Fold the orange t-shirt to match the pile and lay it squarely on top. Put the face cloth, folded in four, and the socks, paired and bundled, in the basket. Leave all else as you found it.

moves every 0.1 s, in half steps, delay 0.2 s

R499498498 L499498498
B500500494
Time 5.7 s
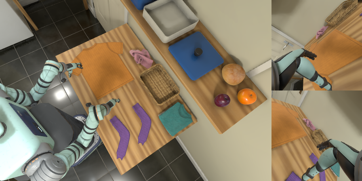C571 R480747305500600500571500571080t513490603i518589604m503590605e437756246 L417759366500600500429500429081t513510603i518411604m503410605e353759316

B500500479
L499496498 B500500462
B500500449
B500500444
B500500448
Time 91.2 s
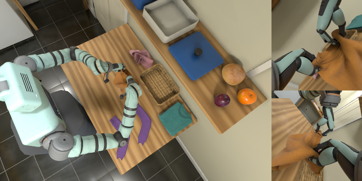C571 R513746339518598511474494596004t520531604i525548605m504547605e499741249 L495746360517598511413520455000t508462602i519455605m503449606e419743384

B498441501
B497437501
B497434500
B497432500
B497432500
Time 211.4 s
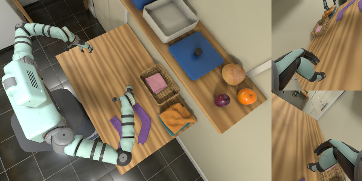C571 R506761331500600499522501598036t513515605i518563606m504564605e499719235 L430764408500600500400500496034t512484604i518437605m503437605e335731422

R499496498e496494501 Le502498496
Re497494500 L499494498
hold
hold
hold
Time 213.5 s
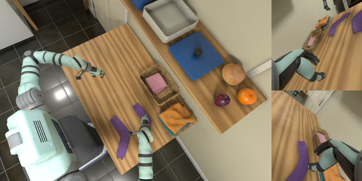C571 R532761280500600500522500598036t513515605i518563606m504564605e521716187 L455763357500600500400500496034t512484604i518437605m503437605e358730373

B497472500
B498484500
hold
hold
hold
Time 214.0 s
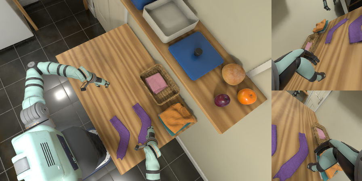C571 R539761265500600500522500597036t513515605i518563606m504564605e529716170 L463763343500600500400500496034t512484604i518437605m503437605e367730355

hold
hold
R497506490 L527498486502514499500
R493514488503502500500t500501500 L552502481500528497500
R493516488 L561504479499532498500
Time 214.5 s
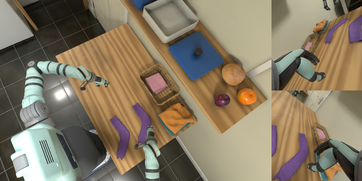C571 R538761266500600500522500597036t513515605i518563606m504564605e529716170 L463764343500600500400500497034t512484604i518437605m503437605e367730356

R491518489502502499500m500499500 L561506479500532497500
R491518489502504499500 L559508478499532496500
R491518489503504500500i500499500 L557510475499532496500t501500500
R493520488503502500500 L554510475500532497500
R493522488503502500500t500501500 L555512476500530497500
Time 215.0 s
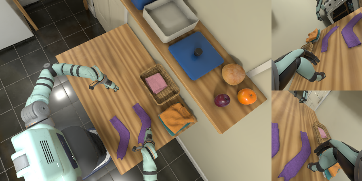C571 R536767263501600502525498597035t513515605i518563606m504563605e528719167 L480766338502600498404502528034t512484604i518437605m503437605e385738356

R492522491 L555514476499530496500
R492524491502502499500 L556516473499530496500e569526478
R492528491502504499500 L560522470500528497500e574526471
R492532491503504500500 L565526469500524497500
R492534491 L565532466500522497500
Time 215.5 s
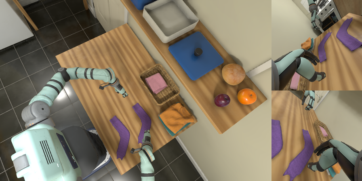C571 R535774261501600504527496596034t513516605i517563606m504563605e526723163 L496771331504600497416505555034t513484604i518437605m503437605e403744353

R494534492503502497500 L564538464500520497500
R494536492 L560542467500520497500
R494536492502502499500 L558544466500520497500
R495536494503502500500 L555548466500518497500
R493534495503502500500 L550546467502516499500
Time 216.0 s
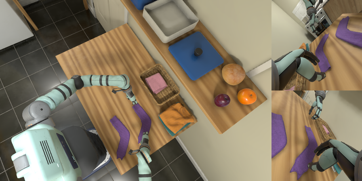C571 R534785259502600506529494596034t513516605i517563606m504563605e524729161 L514783322504600495430506571034t513484604i518437605m503437605e424748343

R495520497 L529528479502510499500
hold
hold
hold
hold
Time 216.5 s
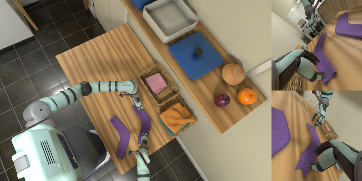C571 R533791258501600507530493595034t513516605i517563606m504563605e522734160 L523791316504600495438506578034t513484604i518437605m503437605e437749333

L498498501500500500500
R500498503
hold
hold
hold
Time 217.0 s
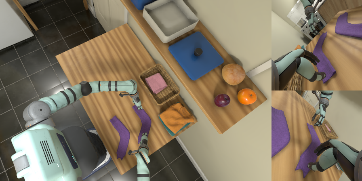C571 R533791258502600507530493595034t513516605i517563606m504563605e522734161 L523791316504600495438506578034t513484604i518437605m503437605e436749333

R500518510499500498500 L504518489
R503538516 L511538481499500498500
R502528512 L507528487
hold
hold
L496496501
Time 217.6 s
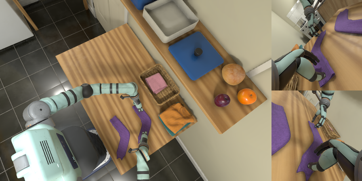C571 R534797261502600506530493595034t513516605i517563606m504563605e522738164 L525797314504600494438507578034t513484604i518437605m503437605e438750329

hold
R497500500 L497498500
R498506501 L497506500
R498512501 L497516500
R497514500 L497518500
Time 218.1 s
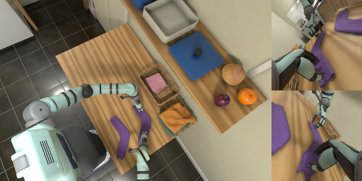C571 R534797261502600506530493595034t513516605i517563606m504563605e522739164 L525797314505600494438507578034t513484604i518437605m503437605e438750329

R499512498 L499514498
R499500498 L499508498
R497496500
R500500503 L497504500t500497500i500501500m500501500
R500504503 Lt501493500i500504500m500503500
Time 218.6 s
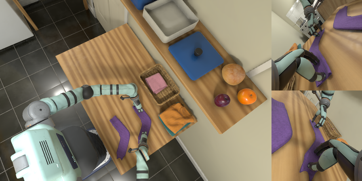C571 R534800260502600506530493595033t513517605i517563606m504563605e521740164 L525800314505600495438507578035t513485604i518437605m503437605e439751328

Lt501489499i500507499m500504499
L497502500
R500502500 Lt500494499m500503499
Lt500499500m500502500
Lt500502501i500499501
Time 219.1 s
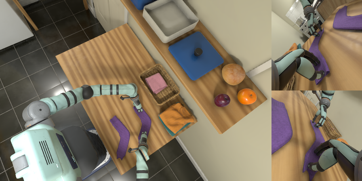C571 R534800261502600506530493595034t513516605i517563606m504563605e521741165 L525801314504600495438507578022t513477603i518443604m503440605e439751328

Lt500503501
R497502500502500499500t499500500
hold
hold
R500502500 Lt500503501
Rt500502500i500497500m500499500 Lm500500501
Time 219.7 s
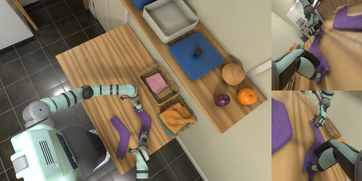C571 R534800261502600506530493595033t513516604i517563606m504563605e521741164 L525801314505600495438507578021t513476603i518443605m503442605e439751328

R500500503t501510498i500492498m500497499 L500502500t500504501i500499500m500499501
Rt501519496i500487497m500494499 L500502497
R499500506t502527490i500482494m500490497 L500502497
R499498506t502523491i500485495m500490497 L500502497t500500501i500501500m500501500
R501498504t502514495m500492498 L500502497t500491499i499507499m500504499
